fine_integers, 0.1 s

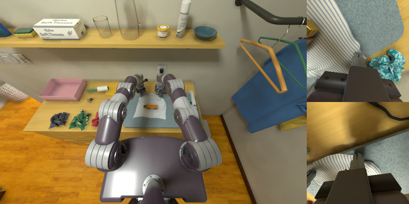R 601 -61 931, 0 0 -100, -18 -98 0, 2. L 600 114 931, 0 -1 -100, 74 67 -1, 2. Base. Head 0 57. Camera 16 0 1725, 54 0 -84, 0 -100 0
60100,-6148,93099,31285,-2813,72,219,60015,11431,93059,12719,28719,-103,200,0,0,0,14,10000

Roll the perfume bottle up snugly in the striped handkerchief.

60031,-6413,92921,31202,-2782,119,126,59998,11584,93055,12659,28715,14,125,9,-17,-1,14,10000
